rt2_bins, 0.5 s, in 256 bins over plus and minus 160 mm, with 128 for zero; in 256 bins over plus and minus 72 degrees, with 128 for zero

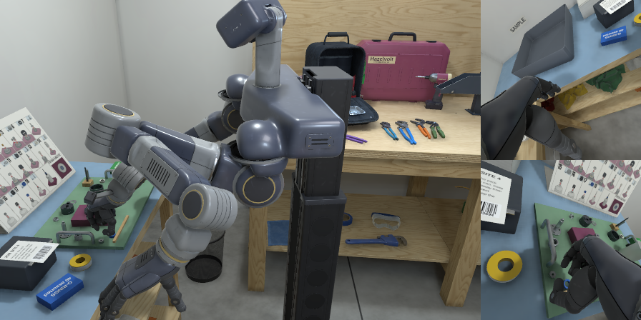R 488 -22 45, 6 8 -99, 77 -64 -1, 10, tips 17 29 106, 18 65 108, 6 43 74, -10 40 66, -21 39 59. L 296 407 182, 0 0 -100, -100 0 0, 96, tips 15 12 123, 21 -106 124, 4 -106 125, -13 -107 122, -28 -104 102. Base. Camera 180 924 699, -8 -90 -42, -100 9 1

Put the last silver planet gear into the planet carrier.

0 130 126 115 129 128 128 228 128 128 128 128 128 128 128 128 128 128 128 128 128 128 128 128 128 128 128 128 128 0 128 128 128 128 128 128 128 128 128 128 128 128 128 128 128 128 128 128
